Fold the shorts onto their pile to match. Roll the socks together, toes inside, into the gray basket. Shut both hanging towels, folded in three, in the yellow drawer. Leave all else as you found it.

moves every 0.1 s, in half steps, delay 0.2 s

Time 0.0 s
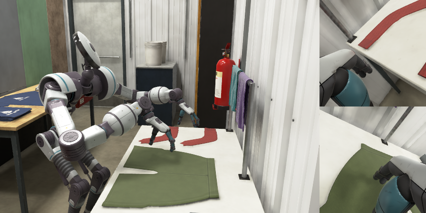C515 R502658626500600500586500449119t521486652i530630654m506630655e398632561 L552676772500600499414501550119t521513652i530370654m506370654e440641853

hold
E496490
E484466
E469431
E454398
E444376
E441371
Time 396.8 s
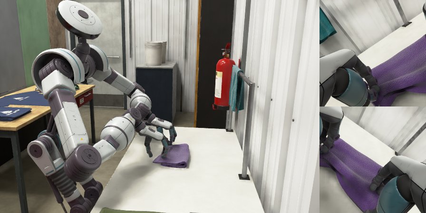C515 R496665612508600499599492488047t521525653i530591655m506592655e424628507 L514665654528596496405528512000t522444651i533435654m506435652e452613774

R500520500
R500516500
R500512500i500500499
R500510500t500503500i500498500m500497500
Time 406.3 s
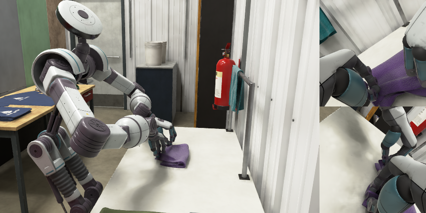C515 R498671620514599501539493592005t523551648i530575652m506577652e437595492 L514665654528596496405528512000t522444651i533435654m506435652e452613774

R502502506502500499500t501510497i500491497m500495499
R502502506503500498500t501514495i500488496m500494498
R503502508t502518493i499485495m501493498
R502502506504500500500t502519493i499484495m501493498
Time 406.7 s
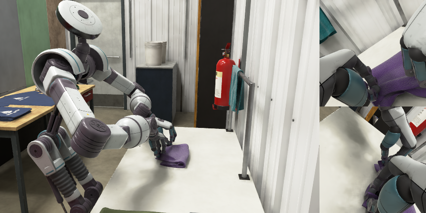C515 R499671621515599502539492592004t523550649i530574653m506575653e438595493 L514665654528596496405528512000t522444651i533435654m506435652e452613774

R503502508504500500500t502520492i499483494m501493498
R503502505504500500500t502522491i500482493m500492497
R502502506505500497500i500481493m500492497
R503502505505500497500t503522491m500492497
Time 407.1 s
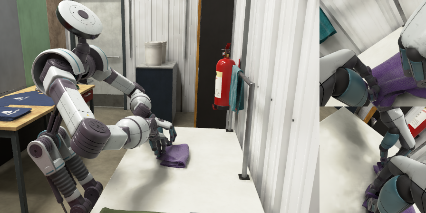C515 R499671623515599505539490591002t523551650i529574653m506572653e437596493 L514665654528596496405528512000t522444651i533435654m506435652e452613774

Rt503523491i500480493m500491497
R501502502502500499500t503523490i500480492
R501502502502500499500t502524490i499479492m501491496
Rm501490496
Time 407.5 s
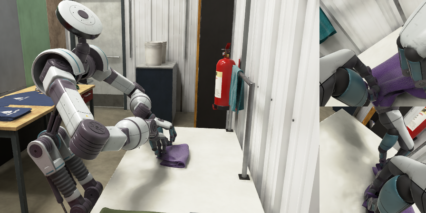C515 R500671624517598508539486591001t523551650i530574654m506572653e436597493 L514665654528596496405528512000t522444651i533435654m506435652e452613774

hold
R500504500t503525489i499478491
hold
R502496499e504490500 L503496501
R504484500 L504488500501500502500
R509470499 L507480500
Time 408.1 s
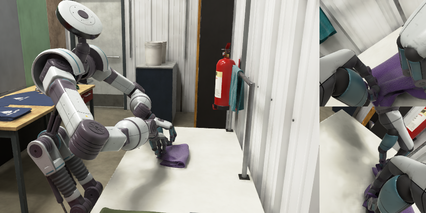C515 R499671624517598508539486591001t522551651i528573654m506570654e436597493 L514665654528596496405528512000t522444651i533435654m506435652e452613774

R509462499 L508478497499500503500
R512456497 L511476498500500504500
R517452496 L512472497500500504500
R521452496 L517470496500500504500
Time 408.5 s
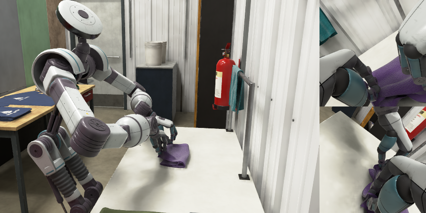C515 R501666624517598508539486591001t522551651i528573654m506570654e437594492 L515662654527596496404527512000t522444651i533435654m506435652e454612774

R526450495 L519470497500500504500e523484495
R530452495 L522472498500500504500e525482494
R536452493 L526472495500500504500
R541456493 L527472494500500504500
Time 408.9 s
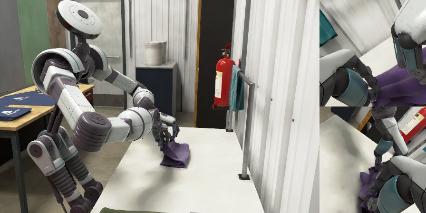C515 R505656623517598508539486591001t522551651i528573654m506570654e440588491 L518656653523597497404524512000t522444651i533435654m506435652e457610773

R543460494e519466504 L528476496500500504500
R542466495e520470506 L527480497500500504500
R539470494 L527482497500500504500
R534480495 L522488498
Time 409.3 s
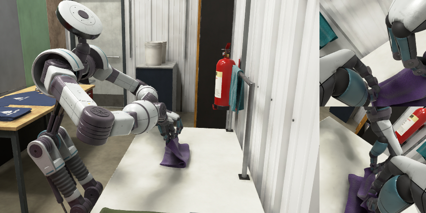C515 R512647621517598508539486591001t522551651i528573654m506570654e443582491 L523651652520598497403520512000t522444651i533435654m506435652e461607772

R534478495 L522486498501500502500
R527486497 L516490499501500502500
R513494499
L502500499
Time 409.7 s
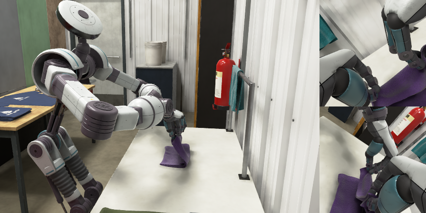C515 R520642620517598508539486591001t522551651i528573654m506570654e447578493 L528647652518598498402518512000t522444651i533435654m506435652e464605770

hold
hold
hold
R511496498 L509498499
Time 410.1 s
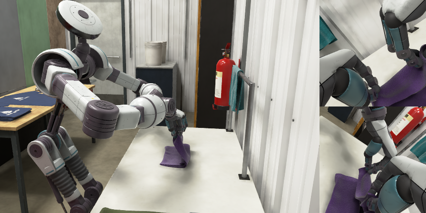C515 R522641620517598508539486591001t522551651i528573654m506570654e447578493 L529647652517598498402517512000t522444651i533435654m506435652e465605769

R524490497 L519494497
R533486496 L528492496
R537490495 L531492497
R541490493 L534492495e515492490
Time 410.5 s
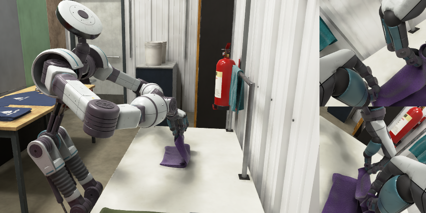C515 R524639620517598508539486591001t522551651i528573654m506570654e448578493 L532646651517598498402518512000t522444651i533435654m506435652e466605769

R543492494 L536492493e517492489
R548492493e520488513 L541496493e516494488
R552496493 L543498494
R557496492 L546498494
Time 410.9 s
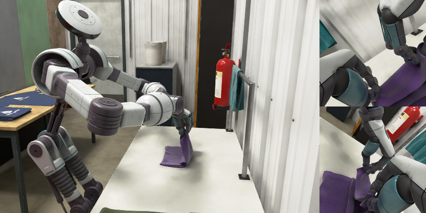C515 R533638618517598508539486591001t522551651i528573654m506570654e451576495 L539645650517598498402517513000t522444651i533435654m506435652e469604767

R554504492 L546502494
R552508493 L544508495
R551510494 L543510494
R548516493e519506519 L539516494e512502485
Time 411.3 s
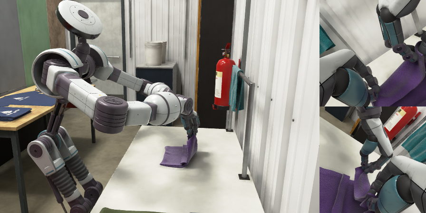C515 R544638617516598508539486591001t522551651i528573654m506570654e455576499 L548645649517599498402517512000t522444651i533435654m506435652e472604763

R545520493e516506518 L537516495e511500488
R539520494 L531518497
R534520495 L528516496
R530520495 L524518497
